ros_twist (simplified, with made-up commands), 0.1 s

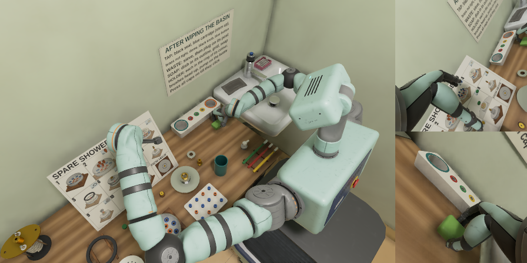R 560 -59 25, 0 0 -100, 100 -4 0, 37, tips 13 9 105, 17 59 105, 3 59 106. L 520 382 314, 0 0 -100, -94 34 0, 81, tips 13 10 103, 18 -89 104, 3 -90 105. Base. Camera 50 517 968, 46 -39 -80, -69 -73 -4

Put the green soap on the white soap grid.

right_twist: {linear: {x: 0.005, y: 0.003, z: 0.144}, angular: {x: 0.00, y: 0.00, z: 0.00}}
right_gripper: {position: 0.023}
right_thumb: {thumb_x: 0.000, thumb_y: 0.000, thumb_z: 0.000}
right_index: {index_x: 0.000, index_y: 0.000, index_z: 0.000}
right_middle: {middle_x: 0.000, middle_y: 0.000, middle_z: 0.000}
left_twist: {linear: {x: 0.000, y: 0.000, z: 0.000}, angular: {x: 0.00, y: 0.00, z: 0.00}}
left_gripper: {position: 0.081}
left_thumb: {thumb_x: 0.000, thumb_y: 0.000, thumb_z: 0.000}
left_index: {index_x: 0.000, index_y: 0.000, index_z: 0.000}
left_middle: {middle_x: 0.000, middle_y: 0.000, middle_z: 0.000}
cmd_vel: {linear: {x: 0.000, y: 0.000}, angular: {z: 0.00}}
